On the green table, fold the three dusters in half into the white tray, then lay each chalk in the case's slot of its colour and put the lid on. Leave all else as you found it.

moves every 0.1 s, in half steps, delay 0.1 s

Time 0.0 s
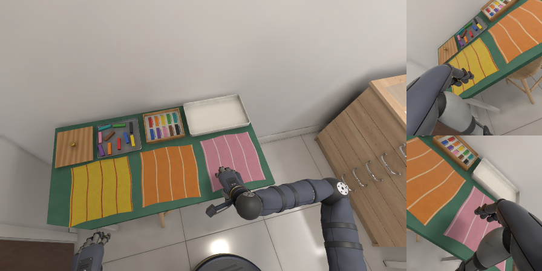C561 R524697300500600500472500596096t515488623i521606624m504606625r487607622l472604602e608669291 L433684245500600500528500404096t515512623i521394624m504394625r487393622l472396602e409680162

hold
B504500500
B514500500
B527500500
B540500500
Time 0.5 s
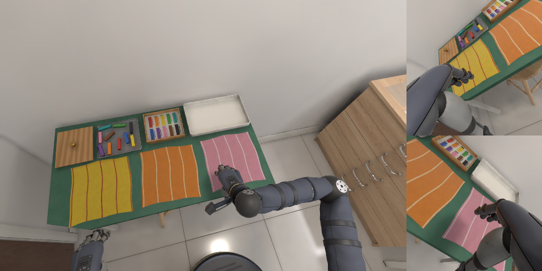C561 R523696303500600500472499596096t515488623i521606624m504606625r487607622l472604602e608669293 L432683248500600501528501404096t515512623i521394624m504394625r487393622l472396602e408680165

B550500499
B556500499
B560500499
B560500499
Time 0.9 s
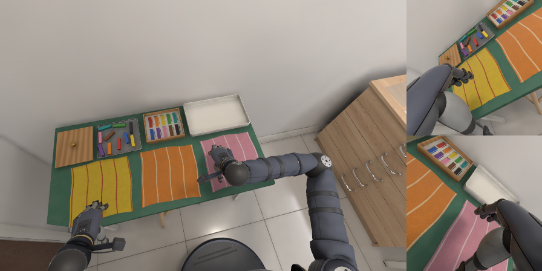C561 R517697326500600500473500596096t515488623i521606624m504606625r487607622l472604602e602669313 L426684270500600500528500404096t515512623i521394624m504394625r487393622l472396602e402680185

B557500500
B550500500
B541500500
B529500500
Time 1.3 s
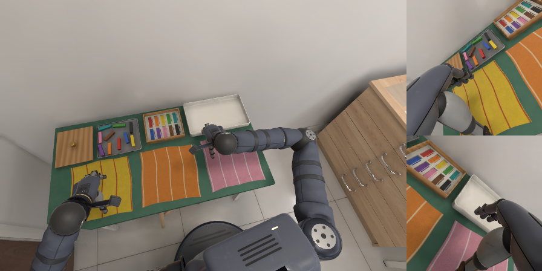C561 R510697349500600500473500596096t515488623i521606624m504606625r487607622l472604602e595669337 L419684294500600500528500404096t515512623i521394624m504394625r487393622l472396602e396680209

B515500500
hold
hold
hold
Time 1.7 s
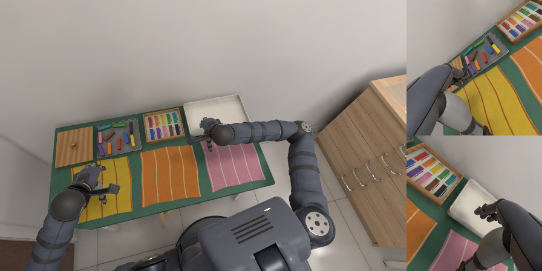C561 R509697354500600500473500596096t515488623i521606624m504606625r487607622l472604602e593669345 L418684299500600500528500404096t515512623i521394624m504394625r487393622l472396602e393680217

hold
hold
hold
hold
